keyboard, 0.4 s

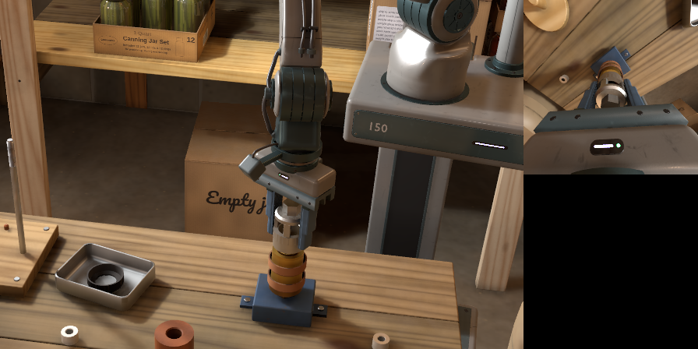R 76 735 1037, 0 100 0, -77 0 64, 46. Base. Camera 879, 3 52 85, 100 -5 0

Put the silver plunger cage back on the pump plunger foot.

> f3 e39 x10
